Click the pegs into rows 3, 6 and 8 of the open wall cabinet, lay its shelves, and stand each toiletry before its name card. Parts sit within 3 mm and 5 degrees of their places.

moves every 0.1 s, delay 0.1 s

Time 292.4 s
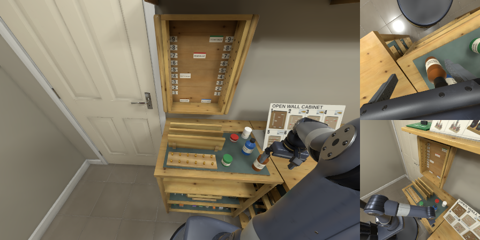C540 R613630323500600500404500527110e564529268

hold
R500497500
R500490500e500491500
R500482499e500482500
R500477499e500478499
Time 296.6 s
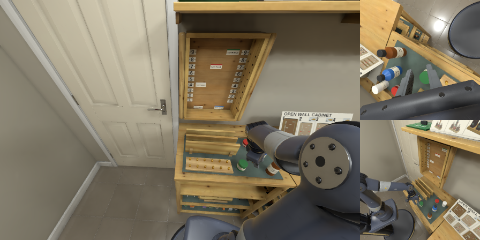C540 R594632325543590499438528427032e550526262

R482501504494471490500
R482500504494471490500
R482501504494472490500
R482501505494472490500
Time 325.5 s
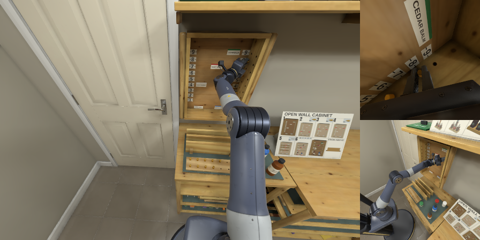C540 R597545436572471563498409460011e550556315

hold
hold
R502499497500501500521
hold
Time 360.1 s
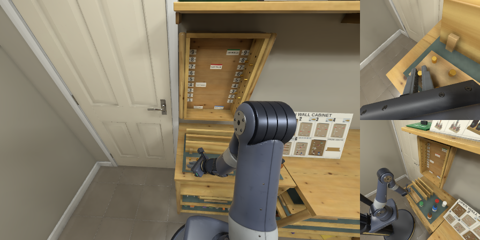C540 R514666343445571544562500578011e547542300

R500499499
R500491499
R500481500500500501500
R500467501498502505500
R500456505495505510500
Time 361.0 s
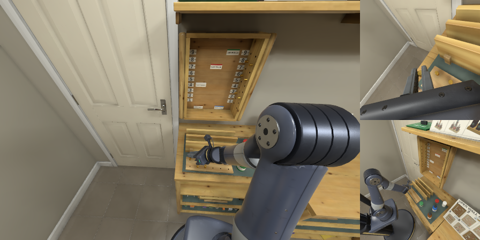C540 R514639349432559544568528567011e550532281

R504460537488514527500
R506464539488514527500
R507465541488514527500
R507467542489514527500
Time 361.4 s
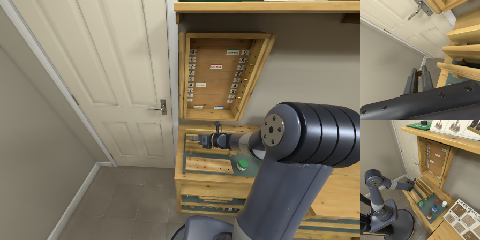C540 R516622366422538550561566545011e553534285

R507469543489514527500
R508468545489514527500
R509469546489513526500
R509469549489513526500
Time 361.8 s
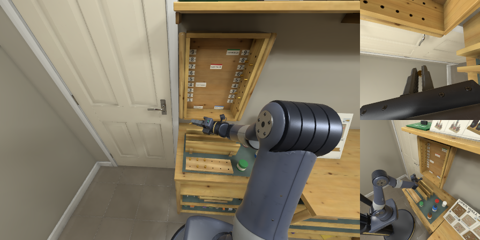C540 R519608385423516561536591520011e554538293

R507473552490512522500
R505478554492511519500
R503484553494508514500
R501489551496506509500
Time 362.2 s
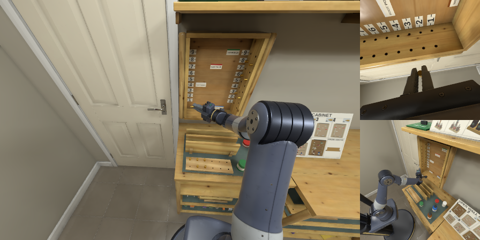C540 R522598409430503572507600503011e554545303

R499493546498504505500
R499497540
R499499528500501501500
R499499516
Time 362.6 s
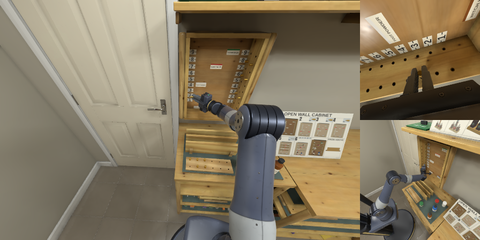C540 R522596428433500574500600500011e553554312

R500499506
hold
hold
hold
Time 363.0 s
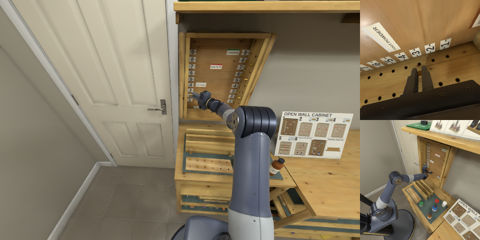C540 R522596431433500574500600500011e553555313

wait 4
R500498506500501500500
R500497514500502500500
R499497518
R498497517
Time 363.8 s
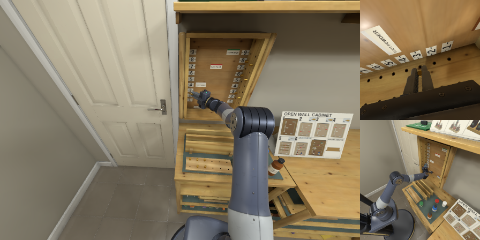C540 R521595435434500575500600500011e553558316

R496498511
R495498505
R493498501
R489498500
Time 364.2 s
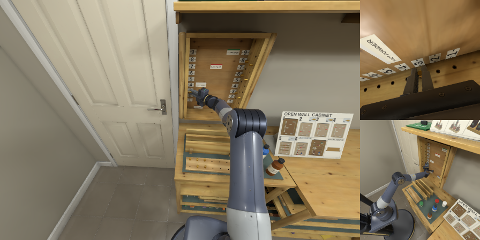C540 R519595440434500576500600500011e552561318

R487498499
R487499499
R489499499
hold
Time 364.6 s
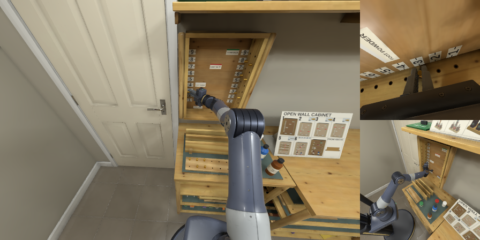C540 R516595440435500576500600500011e549560318

R497498499
R500498499
R500498499
hold
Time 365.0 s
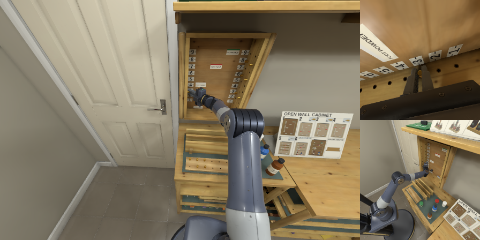C540 R516595440435500576500600500011e550560318

hold
R500499499500500500500
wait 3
R500499499500500500521
hold
hold
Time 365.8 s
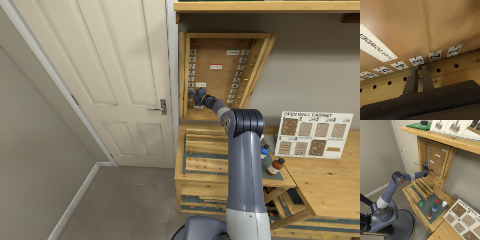C540 R516595441435500576500600499021e550561319

R501499498
hold
hold
R503498496
R508498491501500500500
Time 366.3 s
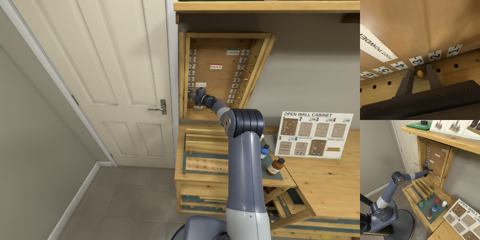C540 R517595440435501576500600499032e551560318

R514498481
R519499467
R518499453
R512501442500499498500
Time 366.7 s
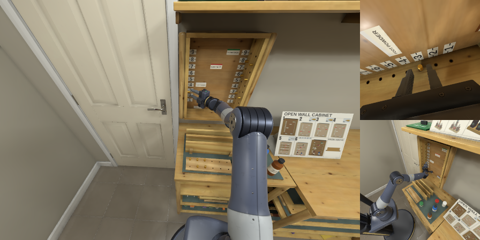C540 R523595430435500576500600500032e554551310

R504504436501497495500
R500509435504495490500
R498515438506493484500
R497521440507490478500
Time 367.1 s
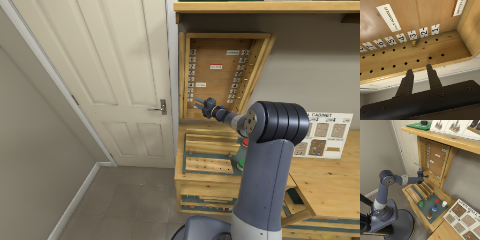C540 R525598403432504573511599504032e554539295

R496524445508488474500
R497526453509488472500
R497526461509488472500
R496527465509488472500
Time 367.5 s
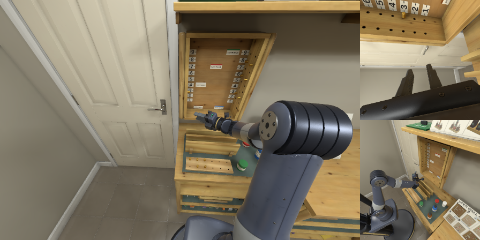C540 R523608381427523564545587521032e554534285

R497526467509488473500
R498527467509488472500
R498526469509488472500
R498526469509489473500
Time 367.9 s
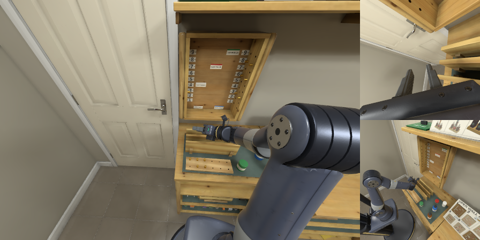C540 R522620367430545556570557542032e552531278

R499528469509489473500
R499533469509489473500
R499538473508489475500
R499542479506491479500
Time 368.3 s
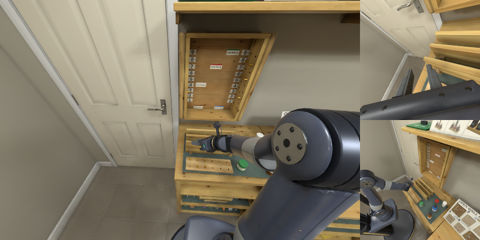C540 R521634354443563553578519560032e549529273

R499543485504494485500
R498540491502497491500
R499532497501498496500
R499520500
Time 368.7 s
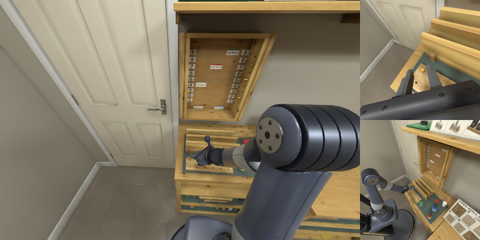C540 R521652348453571552575501566032e547534286

R500511500
hold
hold
hold
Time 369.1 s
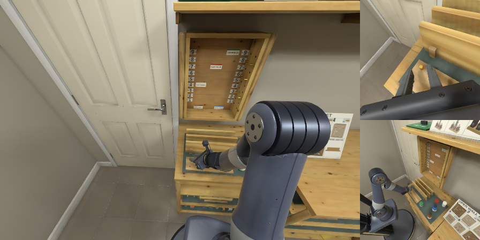C540 R520656349452571552574500567032e547535289

hold
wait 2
R499500500
hold
hold
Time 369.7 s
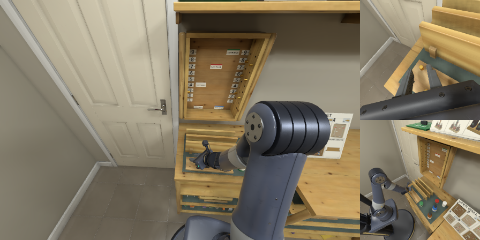C540 R520656349452571552574500567032e547535289

hold
R498504502500500500488
R496510505
R493517508
R491520510
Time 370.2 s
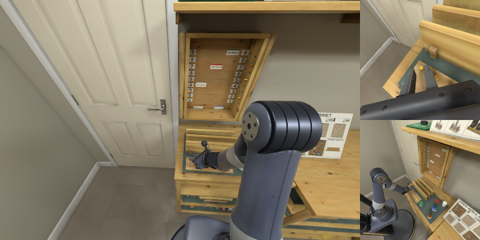C540 R519659350453571552574500567020e546539295

R492517509
R495512506501500500481
R498505502
R500501500
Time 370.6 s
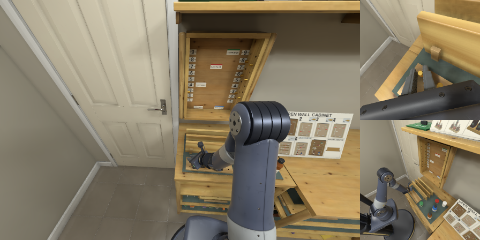C540 R516666354453570553574500567012e544543301

hold
R500499499
R500492500
R501483500
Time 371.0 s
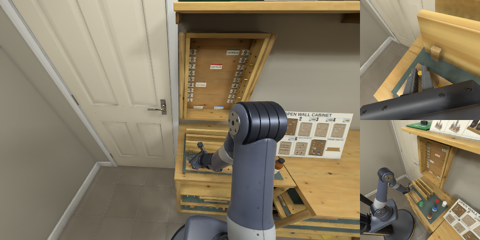C540 R516665354453571553574500567011e544542300

R501471501499502503500
R500462502497503507500
R500457505496505512500
R500454509494507517500
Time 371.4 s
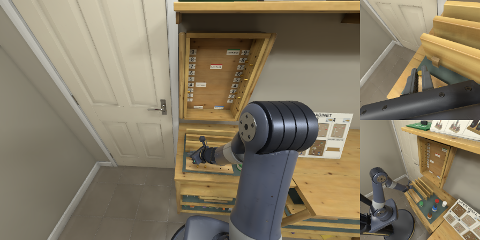C540 R515650355448567552577510563011e546534287

R501451515493508521500
R501447520492509523500
R502444525491510525500
R503443528491511527500
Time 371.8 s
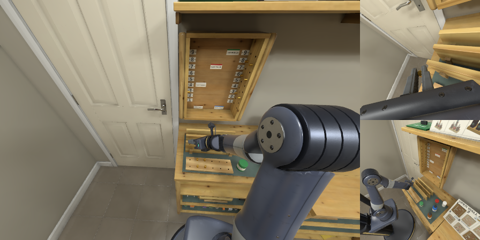C540 R516627364435554553576543550011e549531279

R505444531491511528500
R505445533491511527500
R506445534491511527500
R506445534491511527500
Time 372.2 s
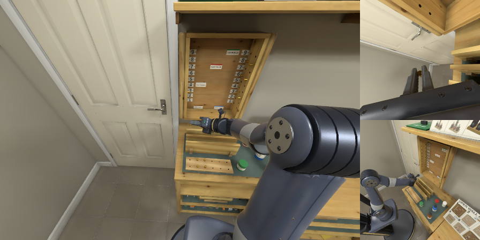C540 R518603378426534558558576530011e551531279

R506447533491511527500
R507447534491511527500
R507450536492511525500
R506453539493510523500
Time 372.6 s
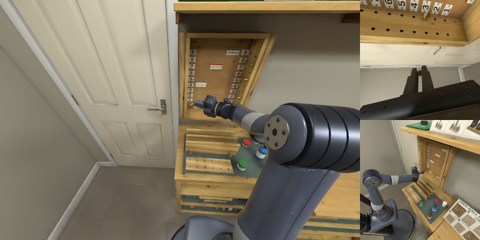C540 R520581394427513567527596511011e552532282

R504460542494508520500
R503469545495507516500
R501479546497505511500
R500486545498504507500
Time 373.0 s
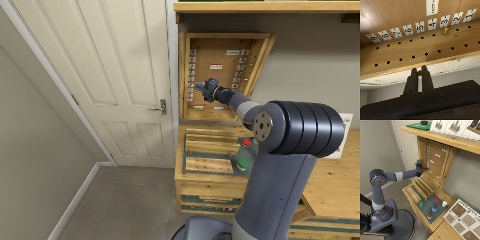C540 R521567414431502573504600501011e552537292

R499493542499503504500
R499497536
R499499525
R499500514
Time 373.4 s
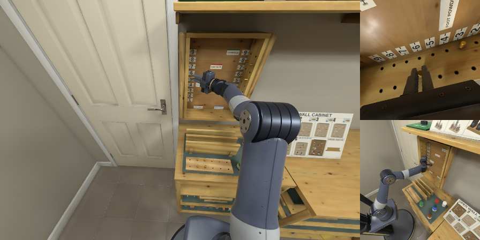C540 R521565429433500574500600500011e552545303

R500499505
hold
hold
hold
hold
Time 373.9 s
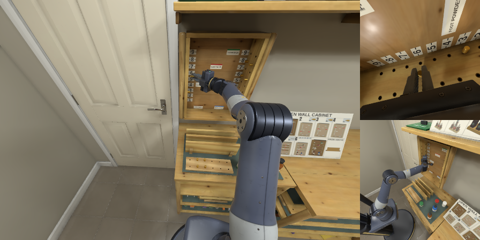C540 R521565431433500575500600500011e552546305

hold
R500499498
hold
hold
R501499498
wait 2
R501499506
R501499514500501500500
R500499518
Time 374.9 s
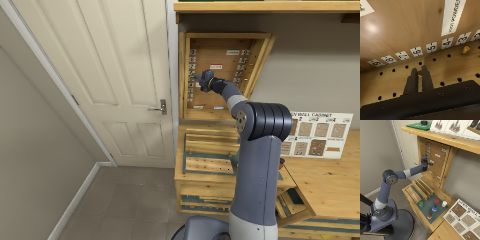C540 R521565433433500575500600500011e552549308

R500499517
R499499511
R496498505
R492497501
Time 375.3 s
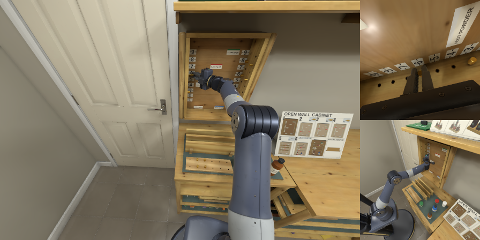C540 R520565440434500575500600500011e552553312

R489499500
R487499499
R487499499
R488499499
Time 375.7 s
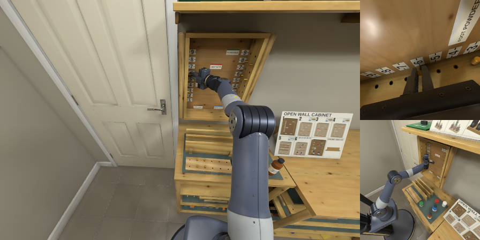C540 R517565440435500576500600500011e550553312

R491499499
R497499498
R500499498
R500499498
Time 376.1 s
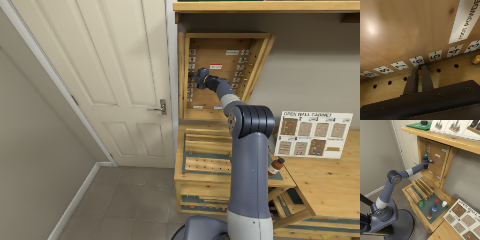C540 R516565440435500576500600500011e550553312

hold
hold
R499499498500500500521
hold
hold
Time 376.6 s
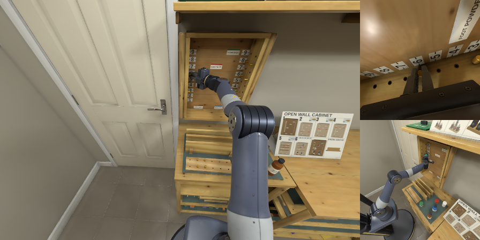C540 R516565440435500576500600500017e550553312

hold
hold
hold
R504498495
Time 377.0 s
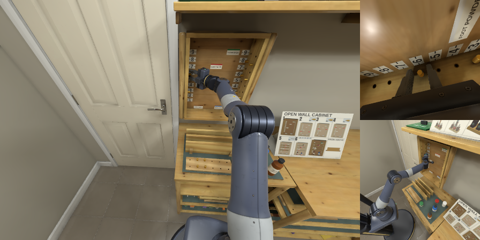C540 R516565440434500575500600500032e550553312

R510499488
R516498476
R519498461
R516500447500499499500
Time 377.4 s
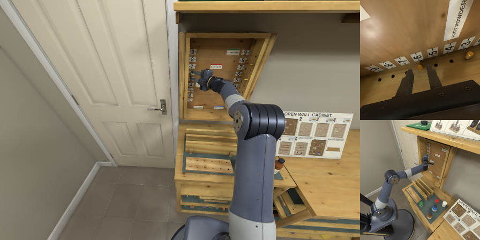C540 R522565430435500576500600500032e552546304

R510503437501498498500
R505508433502497495500
R503516435504495490500
R502525436507491484500
